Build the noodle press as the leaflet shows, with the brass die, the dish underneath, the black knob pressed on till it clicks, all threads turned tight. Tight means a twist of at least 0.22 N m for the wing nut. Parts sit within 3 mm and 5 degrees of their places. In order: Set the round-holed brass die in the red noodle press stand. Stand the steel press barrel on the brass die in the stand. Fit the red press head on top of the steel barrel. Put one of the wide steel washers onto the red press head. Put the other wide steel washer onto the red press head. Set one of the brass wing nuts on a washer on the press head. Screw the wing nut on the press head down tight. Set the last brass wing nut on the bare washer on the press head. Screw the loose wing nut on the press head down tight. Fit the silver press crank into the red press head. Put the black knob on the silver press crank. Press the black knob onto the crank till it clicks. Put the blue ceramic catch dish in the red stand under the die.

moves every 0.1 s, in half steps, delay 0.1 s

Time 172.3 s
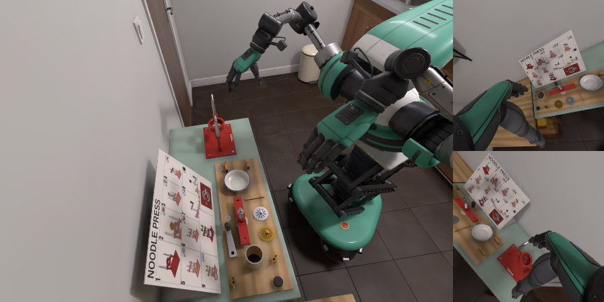C549 R508624438501600500409501459096t515488623i521606624m504606625r487607622l472604602e574596518 L547603336500600500592500540096t515512623i521394624m504394625r487393622l472396602e631597304

hold
R502494501 L502494501
R504480501e506480500 L504480501e485502499
R504464501499500502500e513458500 L506464502499500502500e479496499
R504448501e517440500 L506450502e480484501
R506444502e514436497 L506444502e482476508
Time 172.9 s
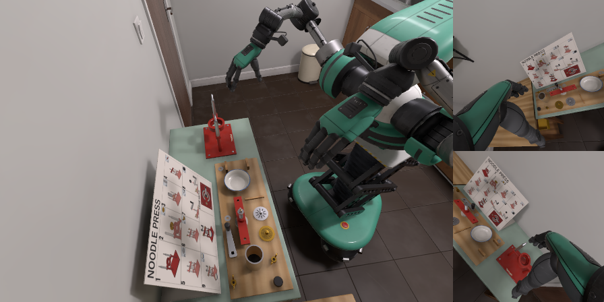C549 R508619438500600500409500459096t515488623i521606624m504606625r487607622l472604602e576592518 L547598336500600500592501540096t515512623i521394624m504394625r487393622l472396602e629597304

R504446501e512438496 L502446501e483472511
R500454500e511440498 L500454500e490470509
R498456499e511442498 L498456499e495466509
R498458499e510444497 L500458500e497466509
R500458500e510446497 L500458500e495468509
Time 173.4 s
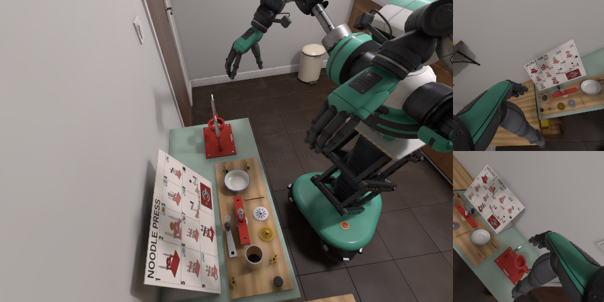C549 R509606438500600500409500459096t515488623i521606624m504606625r487607622l472604602e579576517 L548585337500600500592500540096t515512623i521394624m504394625r487393622l472396602e626590306

R500458500e509448499 L500460500e495470509
R500458500e507448498 L498460499e495468509
R498460499e507448498 L498460499e495468509
R498458499e506448496 L498458499e492468512
R498462499e505450498 L498460499e492472510
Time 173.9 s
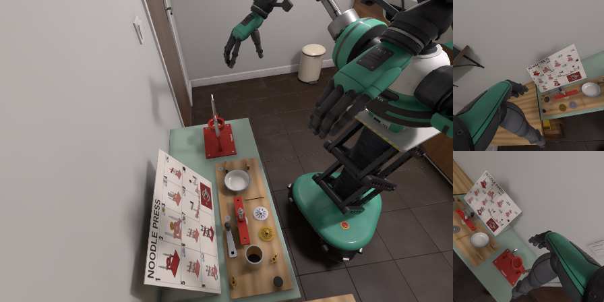C549 R508595438500600500409500459096t515488623i521606624m504606625r487607622l472604602e581563516 L548574337500600500592500540096t515512623i521394624m504394625r487393622l472396602e624582309

R498464499e503450497 L498464499e492474510
R498470499e503452499 L496470499e493478508
R498480499500500500500e501466498 L496482499501500498500e487492508
R498496499 L498496499e485506507
L498504499
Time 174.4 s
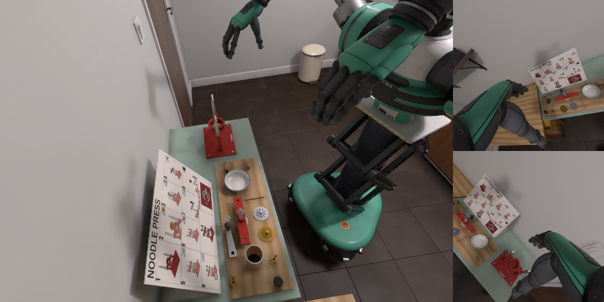C549 R508588438500600500409500459096t515488623i521606624m504606625r487607622l472604602e582551516 L547567336500600500592500540096t515512623i521394624m504394625r487393622l472396602e622576311

R498500499
hold
R502496501500500500500
hold
B502504498
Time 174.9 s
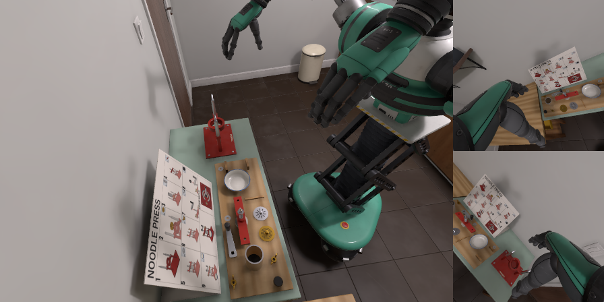C549 R508588438500600500409500459096t515488623i521606624m504606625r487607622l472604602e581551515 L547568336500600500592499540096t515512623i521394624m504394625r487393622l472396602e621577311

R500498500 B508511494
B515521488
L498502489500500500500 B523530482
B529539477
B534546474
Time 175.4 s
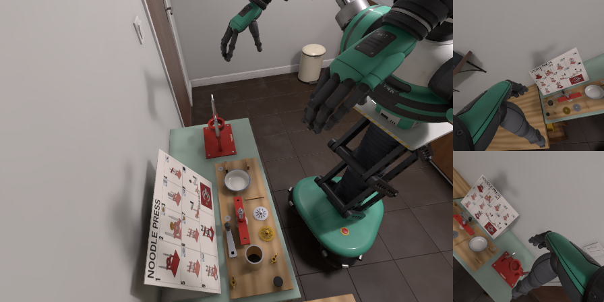C549 R506588433500600499407500463096t515488623i521606624m504606625r487607622l472604602e582551509 L542567330500600499593500536096t515512623i521394624m504394625r487393622l472396602e616577304

B538551471
B541555468
B543557467
B542557467
B541554468
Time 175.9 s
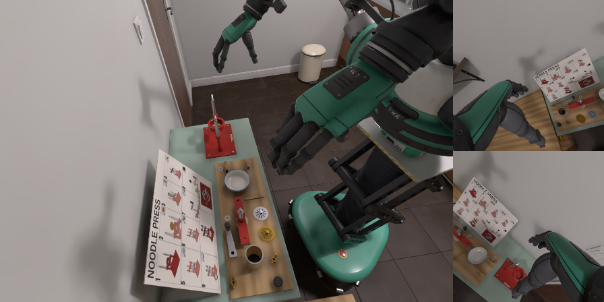C549 R500588415500600500404500473096t515488623i521606624m504606625r487607622l472604602e584551484 L524567309500600500596500526096t515512623i521394624m504394625r487393622l472396602e596577276

B538551470
B535546473
B529540477
B523531482
B516522488
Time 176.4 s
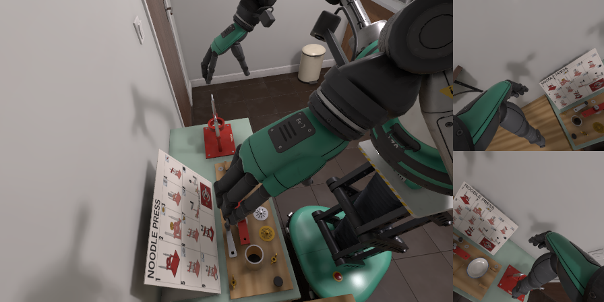C549 R492588400500600500402500482096t515488623i521606624m504606625r487607622l472604602e583551460 L506568292501600500599500517096t515512623i521394624m504394625r487393622l472396602e574577253

B509512493
hold
hold
hold
hold
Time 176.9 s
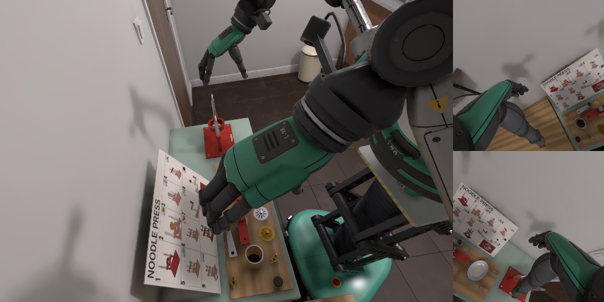C549 R491588399500600500401500484096t515488623i521606624m504606625r487607622l472604602e582551455 L503567290500600500599500515096t515512623i521394624m504394625r487393622l472396602e569577247

hold
hold
hold
hold
E498503
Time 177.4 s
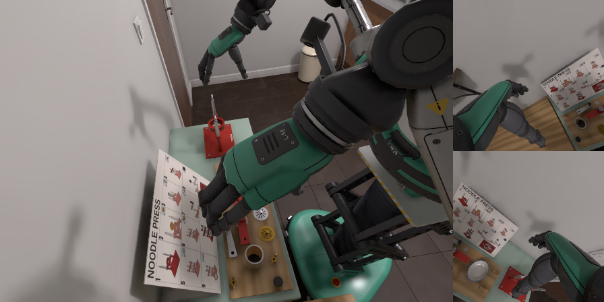C549 R491588398500600500401500484096t515488623i521606624m504606625r487607622l472604602e582551455 L503567290500600500599500515096t515512623i521394624m504394625r487393622l472396602e569577247

E484521
E461550
E438579
E427593
E434584
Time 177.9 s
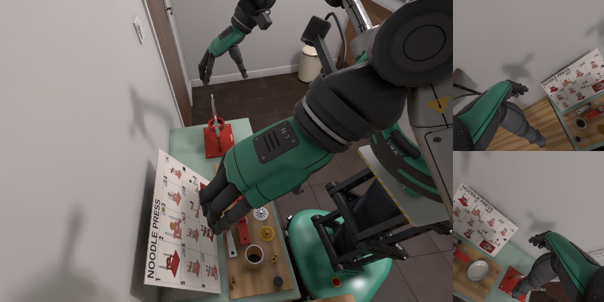C549 R491588398500600500401500484096t515488623i521606624m504606625r487607622l472604602e582551455 L503567290500600500599500515096t515512623i521394624m504394625r487393622l472396602e569577247

E456556
hold
hold
hold
hold
